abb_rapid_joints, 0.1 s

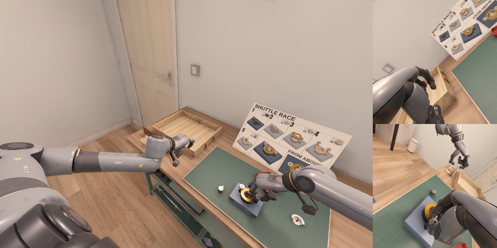R joints 63 58 -75 106 99 -44 -35, 529 -61 876, 0 0 -100, 8 100 0, 10, tips 17 35 122, 25 62 124, 6 60 123, -14 42 56. L joints 8 84 -39 122 4 -34 72, 558 303 926, 34 6 -94, -92 21 -32, 20, tips 17 -21 108, 26 -72 109, 6 -44 75, -13 -40 66. Torso joints 669. Camera 126 43 1441, 71 41 -57, 50 -87 0
T_ROB_R: MoveAbsJ [63.1,58.0,-75.5,105.7,98.7,-44.1,-35.1], vmax, fine, tool0;
T_ROB_R: g_MoveTo 10.0;
T_ROB_R: Set_thumb [17.0,34.6,122.1];
T_ROB_R: Set_index [24.9,62.1,123.7];
T_ROB_R: Set_middle [5.6,60.1,123.0];
T_ROB_R: Set_ring [-13.5,42.3,56.4];
T_ROB_L: MoveAbsJ [8.0,84.4,-39.1,122.2,4.1,-33.5,71.9], vmax, fine, tool0;
T_ROB_L: g_MoveTo 20.3;
T_ROB_L: Set_thumb [17.2,-21.0,107.8];
T_ROB_L: Set_index [26.2,-71.7,108.7];
T_ROB_L: Set_middle [5.6,-43.9,74.5];
T_ROB_L: Set_ring [-13.1,-40.0,66.4];
Set_torso [668.7];

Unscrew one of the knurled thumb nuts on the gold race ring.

T_ROB_R: MoveAbsJ [63.7,52.0,-71.4,96.0,109.9,-57.8,-58.5], vmax, fine, tool0;
T_ROB_R: g_MoveTo 0.0;
T_ROB_R: Set_thumb [20.0,60.7,111.1];
T_ROB_R: Set_index [23.9,48.1,118.7];
T_ROB_R: Set_middle [5.6,49.2,118.0];
T_ROB_R: Set_ring [-13.4,42.1,56.6];
T_ROB_L: MoveAbsJ [8.0,84.4,-39.1,122.1,4.1,-33.3,71.9], vmax, fine, tool0;
T_ROB_L: g_MoveTo 20.6;
T_ROB_L: Set_thumb [17.2,-20.5,107.8];
T_ROB_L: Set_index [26.4,-71.7,108.6];
T_ROB_L: Set_middle [5.6,-43.9,74.6];
T_ROB_L: Set_ring [-13.2,-40.3,66.2];
